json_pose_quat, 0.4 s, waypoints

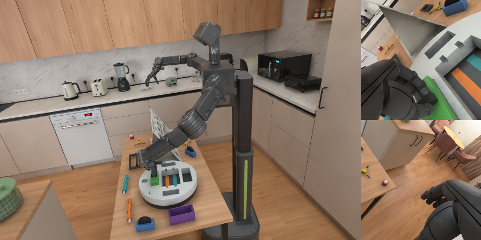R 537 -524 1225, 0 0 -100, 86 51 0, 81, tips 13 -10 103, 18 89 104, 3 90 105, -11 90 102, -24 88 86. L 439 336 946, 2 -1 -100, -12 99 -1, 10, tips 13 -28 104, 20 -50 105, 6 -50 105, -9 -36 47, -18 -35 43. Base. Camera 186 1238 1661, 8 -91 -41, -99 -4 -11
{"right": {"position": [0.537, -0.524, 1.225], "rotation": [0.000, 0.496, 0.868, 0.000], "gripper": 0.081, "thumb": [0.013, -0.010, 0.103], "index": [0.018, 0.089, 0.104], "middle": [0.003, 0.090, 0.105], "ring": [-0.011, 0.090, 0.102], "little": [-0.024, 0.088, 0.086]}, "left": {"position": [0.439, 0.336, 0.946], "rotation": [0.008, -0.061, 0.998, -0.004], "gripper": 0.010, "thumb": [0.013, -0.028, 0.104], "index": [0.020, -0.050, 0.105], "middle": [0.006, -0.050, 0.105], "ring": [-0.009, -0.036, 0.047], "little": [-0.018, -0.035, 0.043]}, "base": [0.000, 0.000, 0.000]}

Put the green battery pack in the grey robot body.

{"left": {"position": [0.438, 0.336, 0.941], "rotation": [0.009, -0.060, 0.998, -0.004], "gripper": 0.000, "thumb": [0.013, -0.039, 0.100], "index": [0.020, -0.047, 0.104], "middle": [0.005, -0.043, 0.102], "ring": [-0.009, -0.036, 0.046], "little": [-0.018, -0.034, 0.043]}}
